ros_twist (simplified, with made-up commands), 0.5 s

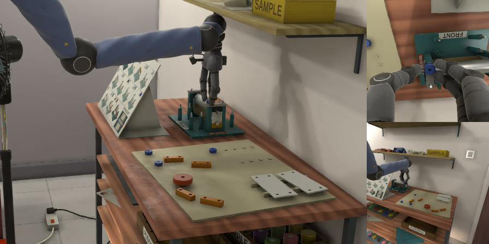R 824 -580 903, 4 3 -100, 73 68 5, 25, tips 0 -25 176, 15 23 178, -15 23 178. Base. Camera -1007 -1558 1464, 82 49 -30, 52 -85 4

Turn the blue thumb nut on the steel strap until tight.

twist: {linear: {x: 0.000, y: 0.000, z: 0.000}, angular: {x: 0.00, y: 0.00, z: 0.00}}
gripper: {position: 0.016}
thumb: {thumb_x: 0.000, thumb_y: 0.008, thumb_z: 0.000}
index: {index_x: 0.000, index_y: -0.009, index_z: 0.000}
middle: {middle_x: 0.000, middle_y: -0.007, middle_z: 0.000}
cmd_vel: {linear: {x: 0.000, y: 0.000}, angular: {z: 0.000}}
